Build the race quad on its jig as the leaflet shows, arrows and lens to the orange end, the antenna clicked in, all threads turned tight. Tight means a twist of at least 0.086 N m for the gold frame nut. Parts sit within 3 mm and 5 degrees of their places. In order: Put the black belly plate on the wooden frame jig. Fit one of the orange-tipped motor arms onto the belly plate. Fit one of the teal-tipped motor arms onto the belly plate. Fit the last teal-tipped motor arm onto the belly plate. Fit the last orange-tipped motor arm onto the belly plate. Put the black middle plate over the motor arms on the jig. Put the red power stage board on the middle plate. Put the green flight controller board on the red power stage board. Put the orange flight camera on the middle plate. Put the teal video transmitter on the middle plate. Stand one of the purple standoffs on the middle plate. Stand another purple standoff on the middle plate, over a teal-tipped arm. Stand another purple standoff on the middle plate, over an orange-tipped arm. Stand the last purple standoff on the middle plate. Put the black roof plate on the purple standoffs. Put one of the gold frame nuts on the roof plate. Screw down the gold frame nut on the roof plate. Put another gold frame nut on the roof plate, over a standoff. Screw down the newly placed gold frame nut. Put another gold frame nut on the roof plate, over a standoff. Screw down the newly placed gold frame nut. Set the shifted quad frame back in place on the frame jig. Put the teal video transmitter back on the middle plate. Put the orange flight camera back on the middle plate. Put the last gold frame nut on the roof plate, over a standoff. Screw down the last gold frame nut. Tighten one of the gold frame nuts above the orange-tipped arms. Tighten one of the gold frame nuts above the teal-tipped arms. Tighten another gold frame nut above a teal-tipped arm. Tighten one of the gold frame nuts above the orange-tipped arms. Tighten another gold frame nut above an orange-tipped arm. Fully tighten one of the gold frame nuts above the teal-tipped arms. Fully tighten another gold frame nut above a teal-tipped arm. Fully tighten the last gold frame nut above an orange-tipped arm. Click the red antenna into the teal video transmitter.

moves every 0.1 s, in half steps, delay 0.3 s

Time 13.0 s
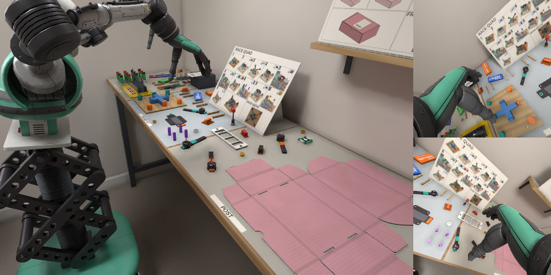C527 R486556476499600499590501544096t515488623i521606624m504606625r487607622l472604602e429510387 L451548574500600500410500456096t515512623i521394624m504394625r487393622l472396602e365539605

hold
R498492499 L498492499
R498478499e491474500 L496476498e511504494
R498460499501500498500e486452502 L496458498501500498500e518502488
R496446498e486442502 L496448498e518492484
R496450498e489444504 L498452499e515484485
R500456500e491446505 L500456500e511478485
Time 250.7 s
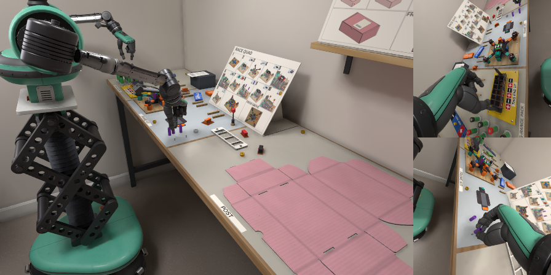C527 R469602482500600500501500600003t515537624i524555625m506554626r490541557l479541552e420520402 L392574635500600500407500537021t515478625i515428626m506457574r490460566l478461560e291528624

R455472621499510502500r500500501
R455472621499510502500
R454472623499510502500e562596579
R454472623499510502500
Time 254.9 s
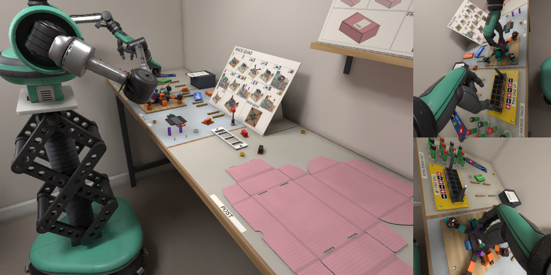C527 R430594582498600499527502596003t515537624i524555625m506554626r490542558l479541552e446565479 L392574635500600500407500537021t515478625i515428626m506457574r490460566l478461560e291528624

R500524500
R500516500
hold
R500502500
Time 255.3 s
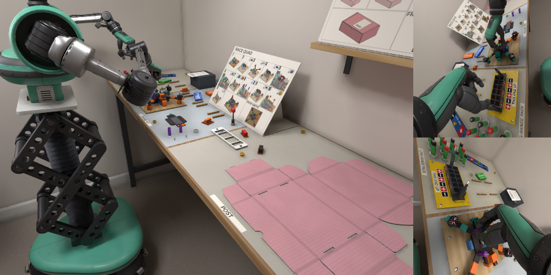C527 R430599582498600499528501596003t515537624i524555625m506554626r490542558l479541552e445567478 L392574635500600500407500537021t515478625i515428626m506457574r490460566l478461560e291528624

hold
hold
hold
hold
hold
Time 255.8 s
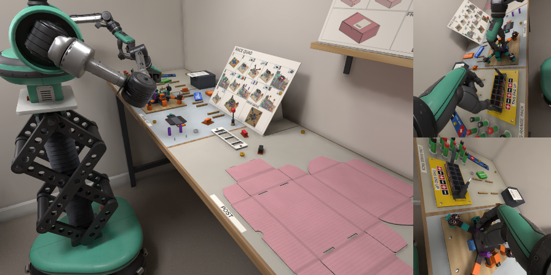C527 R430601582498600499527501596003t515537624i524555625m506554626r490542558l479541552e444568477 L392574635500600500407500537021t515478625i515428626m506457574r490460566l478461560e291528624

hold
hold
hold
hold
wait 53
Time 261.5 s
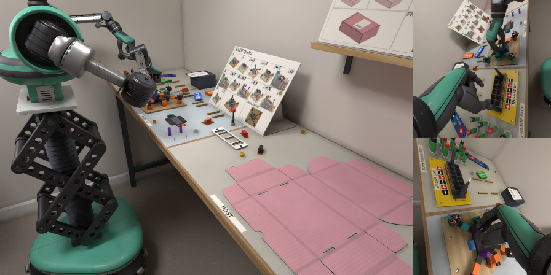C527 R430601582498600499527501596003t515537624i524555625m506554626r490542558l479541552e444568477 L392574635500600500407500537021t515478625i515428626m506457574r490460566l478461560e291528624

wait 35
Ri498497499
Rt500503499i499499499m500498499
Rt500499500i501500500m500501500
Ri501501500
Rt500499500i500502500m500502500
Rt500498500i500503500m500502500
Rt500497500i500503500m500504500
Rt500491500i500509500m500511500r500499503l500499502
Rt500493500i499509500r500499504l500499503
Rr500500504
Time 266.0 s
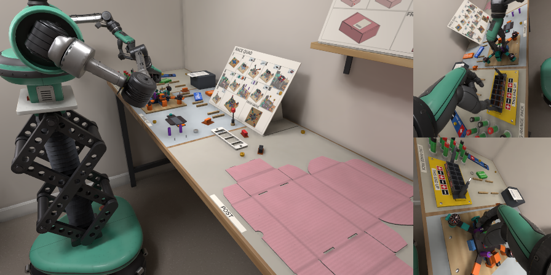C527 R430601582498600499527501596007t515534624i524557625m506556626r490542558l479541552e444568477 L392574635500600500407500537021t515478625i515428626m506457574r490460566l478461560e291528624

Rr499500504l500500502
Rr500500502l500500502
Rr500500502
Rr500500502l500500502
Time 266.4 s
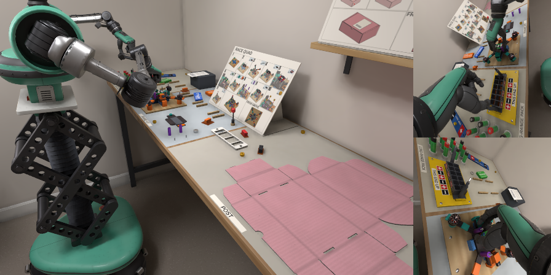C527 R430601582498600499527501596025t515527624i524567625m506567626r490541562l478540555e444568477 L392574635500600500407500537021t515478625i515428626m506457574r490460566l478461560e291528624

hold
R500494500r500499501
R500484500l501500501
R499462497
R500442496
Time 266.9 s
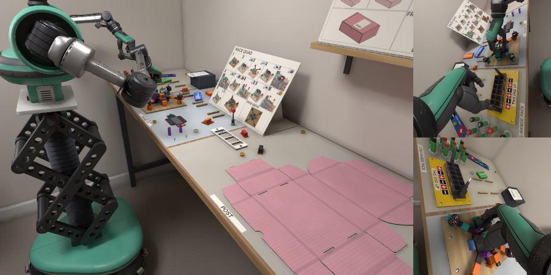C527 R430601582498600499527501596026t515526624i524567625m506567626r490541565l478540558e444568477 L392574635500600500407500537021t515478625i515428626m506457574r490460566l478461560e291528624

R513442473500496500500l500499501
R532458438500488500500e523474437
R549482406500482500500
R558498390500480500500
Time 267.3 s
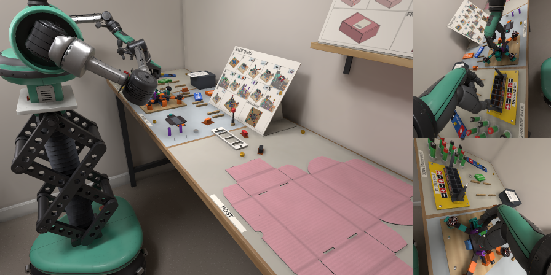C527 R430593582499600500528501596026t515526624i524567625m506567626r490540566l479540559e446566478 L392574635500600500407500537021t515478625i515428626m506457574r490460566l478461560e291528624

R560508387500480500500
R560508387500480500500
R560510387500480500500
R560510387500480500500
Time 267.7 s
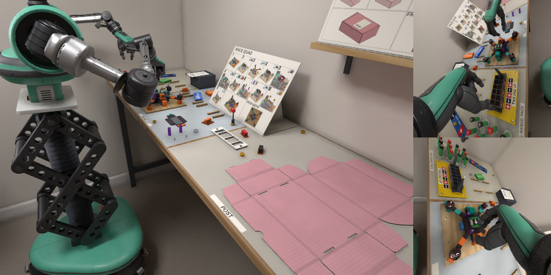C527 R439588564499600500517500599026t515526624i524567625m506567626r490540566l479539560e449561459 L393574635500600500407500537021t515478625i515428626m506457574r490460566l478461560e291528624

R560508387498480499500
R560508387498478499500
R559510388500478500500
R559510388500480500500
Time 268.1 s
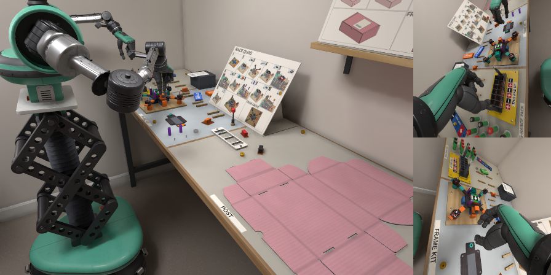C527 R452590540500600500502500600026t515526624i524567625m506567626r490540566l479539560e444555433 L392574635500600500407500537021t515478625i515428626m506457574r490460566l478461560e291528624

R558510390500480500500
R556510394500480500500
R544524415500484500500
R527544446498490499500
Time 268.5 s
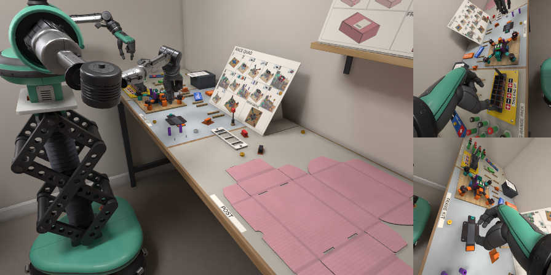C527 R465592516500600500486500599026t515526624i524567625m506567626r490540566l479539560e436544416 L392574635500600500407500537021t515478625i515428626m506457574r490460566l478461560e291528624

R513548475498494499500
R506536494
R500520500
hold
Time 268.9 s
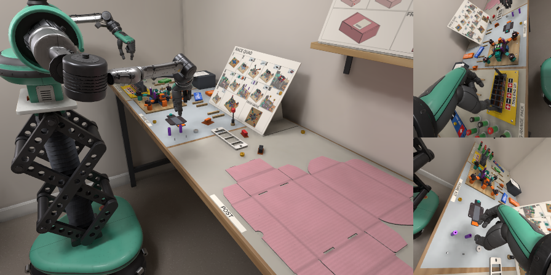C527 R474598498501600501475500597026t515526624i524567625m506567626r490540566l479539560e432539411 L392574635500600500407500537021t515478625i515428626m506457574r490460566l478461560e291528624

hold
hold
R500502500
R499510497
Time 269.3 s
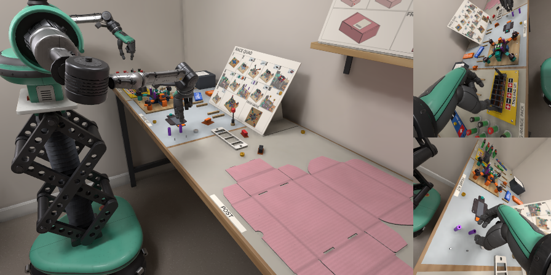C527 R475603497501600500474500597026t515526624i524567625m506567626r490540566l479539560e432541411 L393574635500600500407500537021t515478625i515428626m506457574r490460566l478461560e291528624

R497518496
R497524496
R498528499499500502500
R498528499
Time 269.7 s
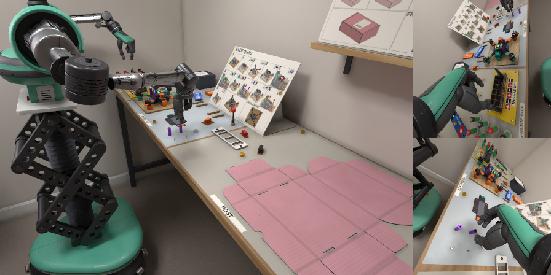C527 R475605497501600500474500597026t515526624i524567625m506567626r490540566l479539560e432541411 L392574635500600500407500537021t515478625i515428626m506457574r490460566l478461560e291528624

R500522500
R500512500
hold
hold
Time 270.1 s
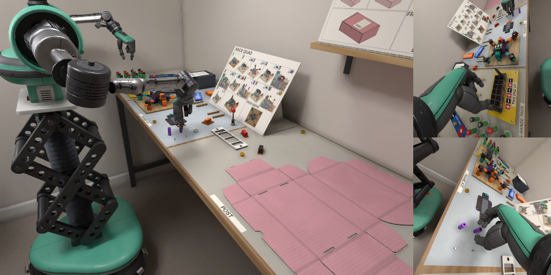C527 R474610497500600500474500597026t515526624i524567625m506567626r490540566l479539560e432543412 L392574635500600500407500537021t515478625i515428626m506457574r490460566l478461560e291528624

hold
Rt500505500i500496500m500494499
hold
Ri500496500m500495500
Rt500504500i500496500m500496500
Rt500504500i500496500m500496500
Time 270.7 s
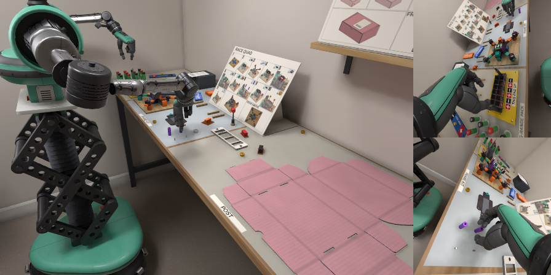C527 R474611497500600500474500597024t515527624i524566625m506566626r490540566l479539560e432543412 L392574635500600500407500537021t515478625i515428626m506457574r490460566l478461560e291528624

Rt500504500i500496500m500495500
Rt500504500i500496500m500495500
Rt500504500i500496500m500495500
Rt500504500i500495500m501500500
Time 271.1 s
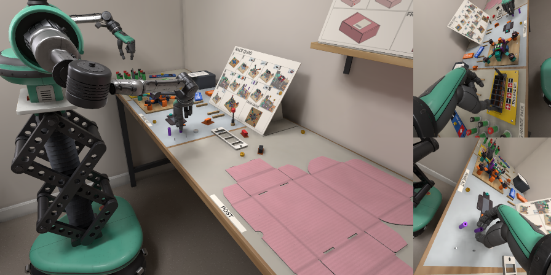C527 R474611497500600500474500597012t515533624i524561625m506559625r490540566l479539560e432543412 L392574635500600500407500537021t515478625i515428626m506457574r490460566l478461560e291528624

Rt500499500i500495500m500501500
Rt500504498i500499499m500497498
Rt501508497i499498498m499494497r500501498l501501498
Rt501507498i499500499m500495498r500500497
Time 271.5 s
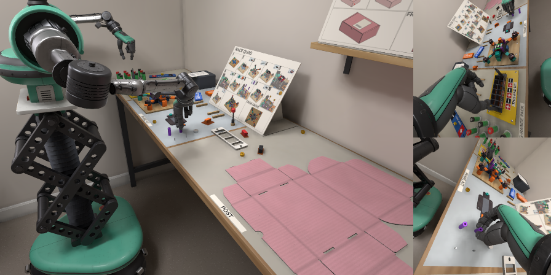C527 R474611497500600500474500597005t515536625i524557626m506555626r490540566l479539560e432543412 L392574635500600500407500537021t515478625i515428626m506457574r490460566l478461560e291528624

Rr500500497l501500497
Rt500505499i499498500r500500497l500500498
Ri499497499r500500497l500500498
Rr500500497l500500498
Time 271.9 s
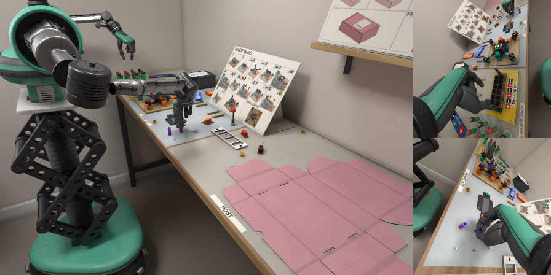C527 R474611497500600500474500597004t516537624i524556625m506555625r490540564l479540558e432543412 L392574635500600500407500537021t515478625i515428626m506457574r490460566l478461560e291528624

Rt500506498r500501498l500500498
R500498500r500501498l500501498
R500490500
R498478499r499501498l500501498
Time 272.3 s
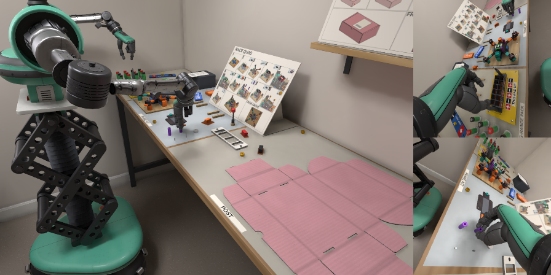C527 R474611497500600500474500597004t516537624i523557625m506555625r490540560l479540555e432543412 L392574635500600500407500537021t515478625i515428626m506457574r490460566l478461560e291528624

R498458504
R494444515r500501499e504480497
R486444547t499505499i500497499
R477452581497500501500
